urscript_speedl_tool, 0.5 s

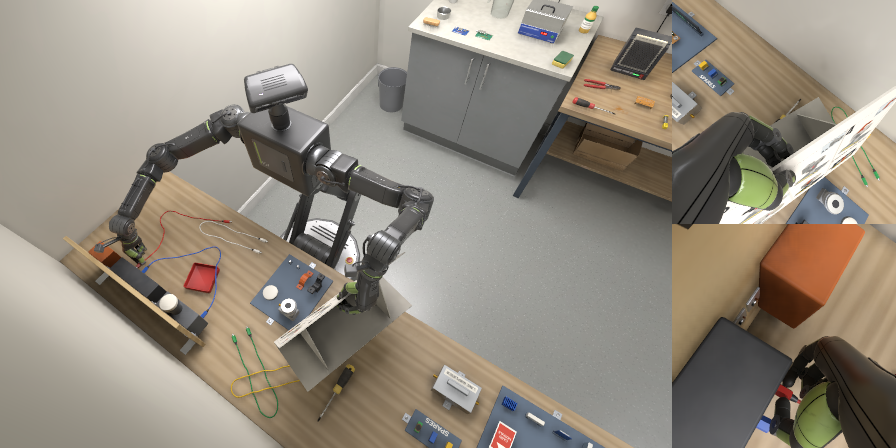R -837 1302 644, 34 83 -44, -73 52 44, 5, tips 17 34 106, 18 61 107, 6 45 62, -10 44 56, -22 42 51. L -38 961 358, -67 72 19, -31 -50 80, 0, tips 15 -42 122, 25 -56 124, 6 -54 122, -10 -44 56, -22 -42 51. Base. Camera 1364, -5 85 53, 100 5 0

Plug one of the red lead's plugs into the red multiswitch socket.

speedl(in_tool([-0.038, 0.000, -0.002, -0.02, 0.11, 0.08]), a=5) # right
rq_move(225) # right
set_thumb([0.002, -0.005, 0.000]) # right
set_index([0.000, 0.002, 0.002]) # right
set_middle([0.000, -0.002, 0.022]) # right
set_ring([0.000, -0.009, 0.015]) # right
set_little([0.001, -0.003, 0.013]) # right
speedl(in_tool([-0.002, 0.003, -0.002, 0.00, 0.00, 0.00]), a=5) # left
rq_move(255) # left
set_thumb([0.000, 0.000, 0.000]) # left
set_index([-0.002, 0.005, -0.004]) # left
set_middle([0.000, 0.000, 0.000]) # left
set_ring([0.000, 0.000, 0.000]) # left
set_little([0.000, 0.000, 0.000]) # left
set_base([-0.001, 0.000, -0.002])
